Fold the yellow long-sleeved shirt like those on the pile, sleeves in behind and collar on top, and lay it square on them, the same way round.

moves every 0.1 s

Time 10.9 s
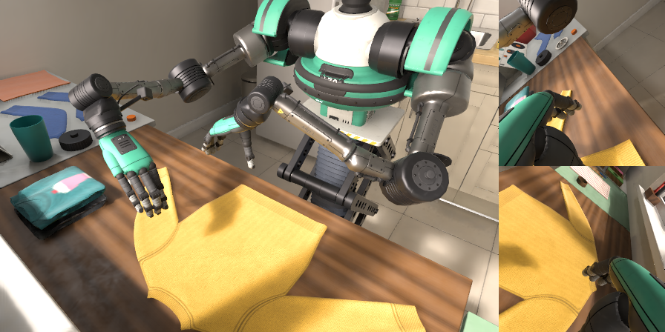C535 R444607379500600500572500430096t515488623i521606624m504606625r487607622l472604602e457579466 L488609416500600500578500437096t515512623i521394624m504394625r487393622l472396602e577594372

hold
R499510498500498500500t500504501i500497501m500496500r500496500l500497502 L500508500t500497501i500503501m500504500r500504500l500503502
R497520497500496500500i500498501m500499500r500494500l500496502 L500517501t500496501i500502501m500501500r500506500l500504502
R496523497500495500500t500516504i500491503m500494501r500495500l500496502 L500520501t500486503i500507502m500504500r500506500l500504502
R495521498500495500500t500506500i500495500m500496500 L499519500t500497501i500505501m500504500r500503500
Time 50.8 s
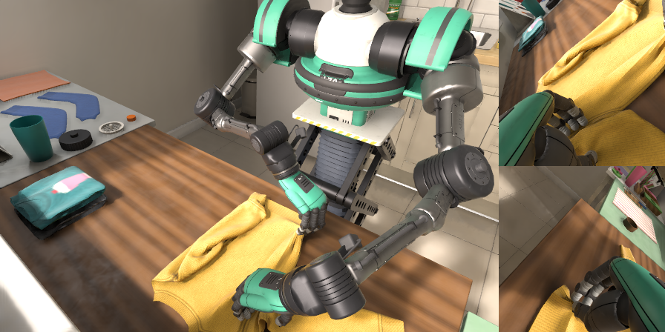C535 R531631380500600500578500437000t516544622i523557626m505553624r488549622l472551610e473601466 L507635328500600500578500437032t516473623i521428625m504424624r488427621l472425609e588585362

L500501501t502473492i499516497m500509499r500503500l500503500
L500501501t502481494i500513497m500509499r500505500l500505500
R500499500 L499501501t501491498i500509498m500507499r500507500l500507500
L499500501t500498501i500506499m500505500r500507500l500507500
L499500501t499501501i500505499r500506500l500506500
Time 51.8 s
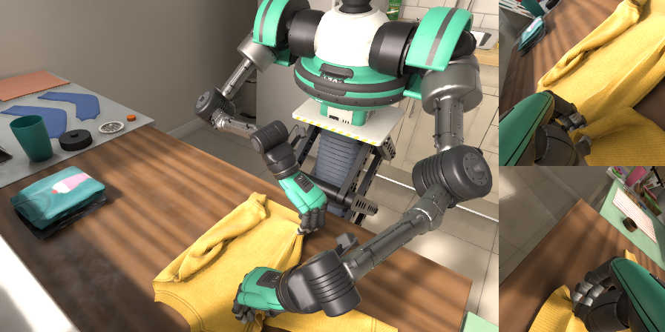C535 R531631380500600500578500437000t516544622i523557626m505553624r488549622l472551610e473601466 L506635328500600500578500437002t516457620i521441624m504439624r488440622l472438609e587585362

L499500501t501486495i499510497m500505499r500502500l500502500
Lt501484493i499511496m500505499r500502500
L499501501t502483492i499513496m500505499r500502500l501502500
L499501501t502482491i500515495m500505498r500502500l501502500
L499501501r500502500l500502500
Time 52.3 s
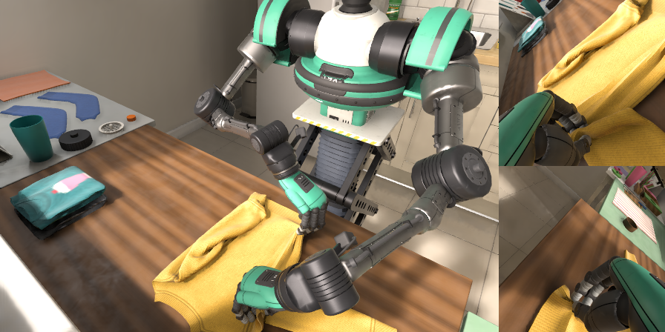C535 R531631380500600500578500437000t516544622i523557626m505553624r488549622l472551610e473601466 L506635329500600500578500437000t517456621i521441625m504442623r488443622l473441609e587585362

L499501501t502481491i499515494m501505498r500502500l500502500
hold
Li499516494r500501500
Lt502481490m500505498l500501500
hold
Lr500501500
Lt502480491
Lm500505498
Lm500506498
Lt501480490i498517494r500501500l500501500
hold
Li498518493m501507497l500501500
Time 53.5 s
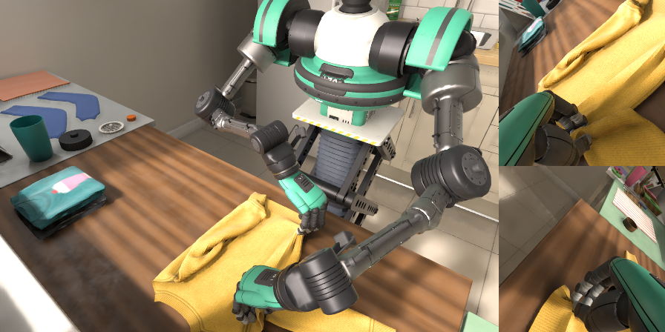C535 R531631380500600500578500437000t516544622i523557626m505553624r488549622l472551610e473601466 L505634329500600500578500437000t517455621i522440626m504443624r488446622l472444609e587585362

Lt502479489r500501500l500501500
L500500501
L499497501
L498495501500499500500i497518493
L497492502
L497491502500499500500
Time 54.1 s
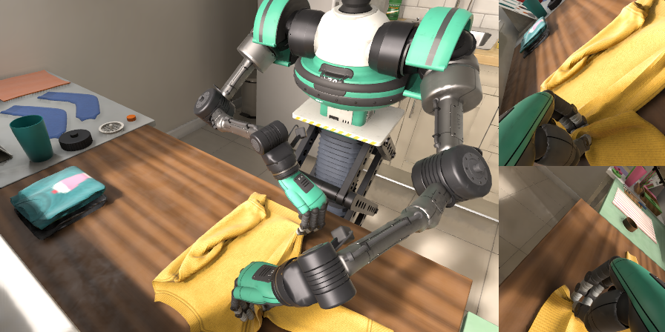C535 R531631380500600500578500437000t516544622i523557626m505553624r488549622l472551610e473601466 L504632330500600500578500438000t517455621i521440626m504444624r488447622l472445609e587585362

L497491502500498500500
L497492501
L498492501500499500500
L498493502
hold
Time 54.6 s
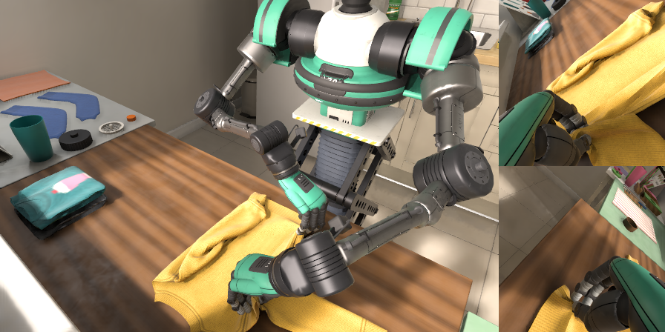C535 R531631380500600500578500437000t516544622i523557626m505553624r488549622l472551610e473601466 L503628331500600500580500439000t517455621i521440626m504444624r488447622l472445609e587584362

L499499500
hold
hold
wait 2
R500496501 L499493501500499500500
R500493501500500499500 L497487502500498500500
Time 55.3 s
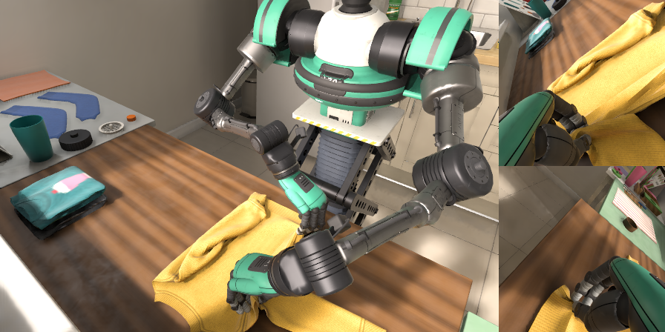C535 R531630380500600500578500437000t516544622i523557626m505553624r488549622l472551610e473600466 L503627331500600500580500440000t517455621i521440626m504444624r488447622l472445609e587584362

R499492502499500499500 L495485502500498500500
R498492502499500499500 L495487503500498500500
R498493502499500499500 L494489504500498500500
R499495503499500498500 L494491504500497500500
R499497503499500498500 L493493505500497500500
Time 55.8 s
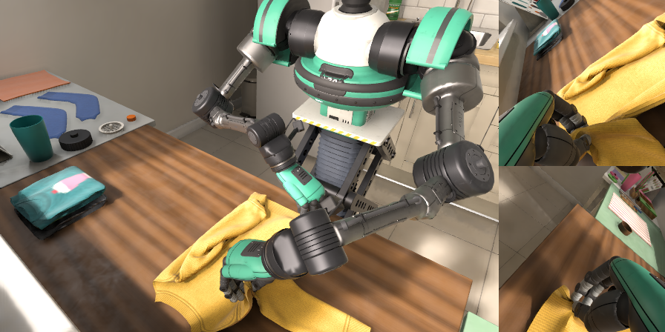C535 R530627381503600498578497437000t516544622i523557626m505553624r488549622l472551610e471600467 L500621332500600500583500444000t516455621i521440626m504444624r488447622l472445609e586582361

R497498503499500498500 L493496506500497500500
R496499503498500498500 L491498507500497500500
R496500504 L490500508500496500500
R496500505499500498500 L489502510500496500500
R495501505498500498500 L488503511500495501500e499502501
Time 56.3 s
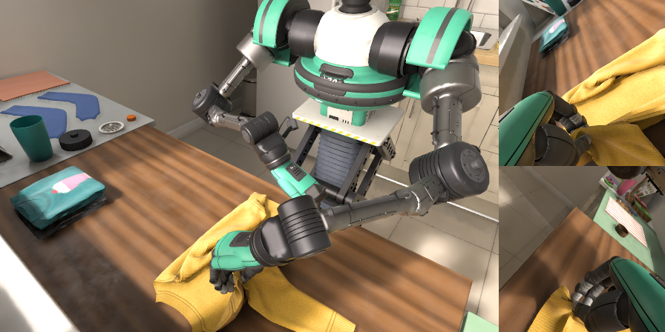C535 R528626383506600495577492437000t516544622i523557626m505553624r488549622l472551610e470601471 L495620336500600500586500449000t516455621i521440626m504444624r488447622l472445609e585583362

R494502506498500498500 L487503511500495501500
R494503506498500497500 L488503510500495500500
R495503505498500497500 L488504511500495500500
R495503504498500498500 L490504509500496500500
R496502503499500498500 L492505507500497501500
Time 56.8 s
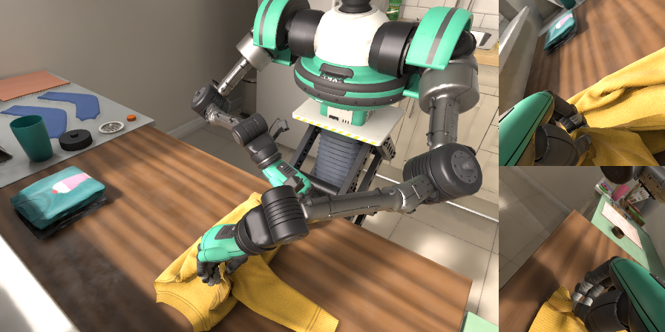C535 R526628386511599491577486438000t516544622i523557626m505553624r488549622l472551610e468602478 L488623342500600500590500457000t516455621i521440626m504443624r488447622l472445609e583585363

R496503503499500498500 L493506506500497501500
R497504503499500498500 L493506506500497500500
R497503503498500498500 L494506505500497500500
R497504503 L495508504499497500500
R498505503499500499500 L495508505
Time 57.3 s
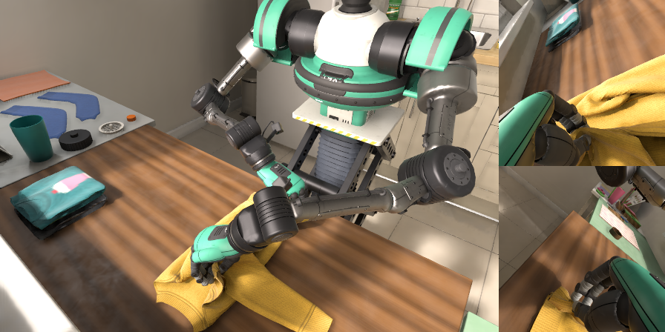C535 R524630387514598489576482438000t516544622i523557626m505553624r488549622l472551610e468603482 L484626344500600500593500462000t516455621i521440626m504443624r488447622l472445609e582587365

R498505502499500498500 L496509504500499500500
R498504501499500498500 L497508503500498500500
R499503501499500499500 L498505501
hold
hold
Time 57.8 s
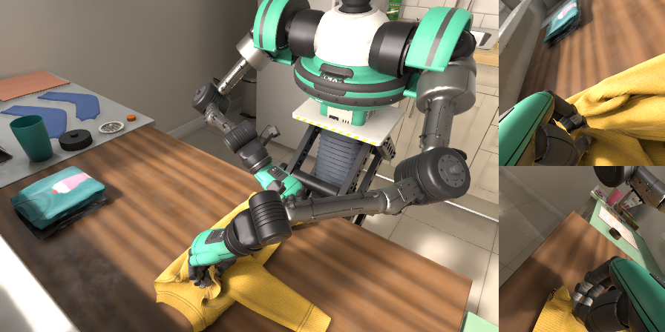C535 R523632387516598487576479438000t516544622i523557626m505553624r488549622l472551610e468603484 L483630346500600500593500464000t516455621i521440626m504443624r488447622l472445609e581588366

hold
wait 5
R503497498501500501500 L507493495500503500500
R506495496502500502500 L513487490500506500500
R507495495502500503500 L514486487500506500500
R506496495502500503500 L514489488501506500500
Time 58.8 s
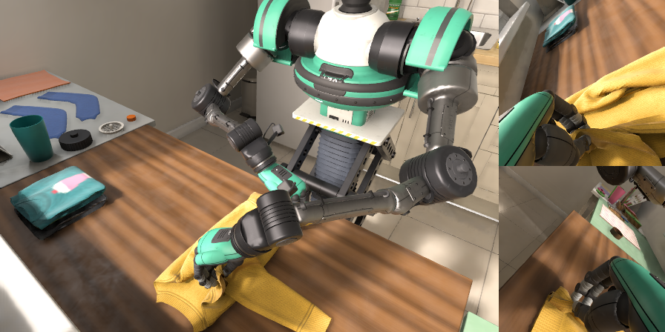C535 R525630386513599489576483438000t516544622i523557626m505553624r488549622l472551610e469603481 L487626342500600500591500458000t516455621i521440626m504443624r488447622l472445609e583586364

R505497496502500503500 L514490489500506500500
R506498496502500502500 L512491490500506500500
R506499496502500503500 L511494490500505500500
R506499496502500503500 L512497490500504499500
R506499496502500503500 L511499491500504499500
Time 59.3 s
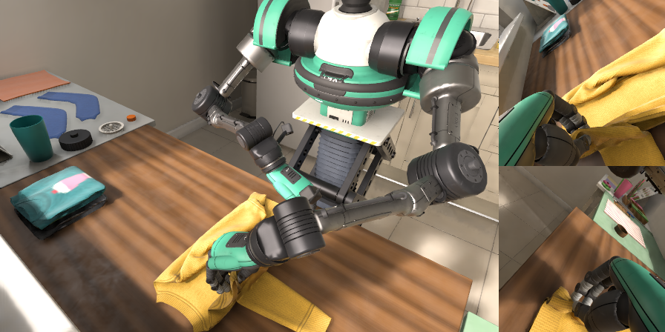C535 R528630384508599493577489437000t516544622i523557626m505553624r488549622l472551610e470602475 L494622336500600500586500449000t516455621i521440626m504443624r488447622l472445609e585583362

R506499495502500502500 L510500492500504500500
R505501496502500502500 L510501492500504500500
R505503496502500503500 L509502493500504500500i499519493
R505503496502500503500 L508503493500504500500
R505503496502500503500 L509505493500503499500
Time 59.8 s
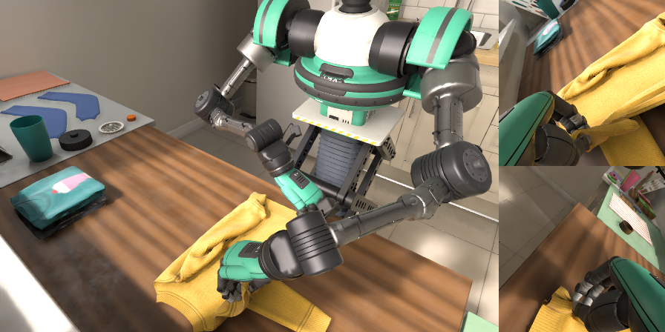C535 R530631382503600497578496437000t516544622i523557626m505553624r488549622l472551610e472602469 L499623332500600500582500443000t517455621i521440626m504444624r488447622l472445609e586583361

R505504497502500503500 L508507494500503499500t502478489l500501500
R505505497502500502500 L507508495500503500500
R503503498501500501500 L504505497
Lr500501500
hold
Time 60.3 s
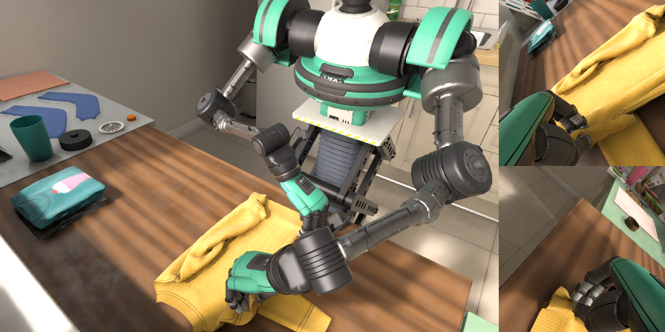C535 R532632380500600500578500437000t516544622i523557626m505553624r488549622l472551610e474601466 L502626330500600500580500440000t517455622i521440626m504443624r488448622l472446609e586583361

Lm500507497
L499499501500499500500
R498498502499500499500 L495498504500497500500
R496496504497500497500 L491497508500495500500
R494495505497500496500 L489497510500493500500
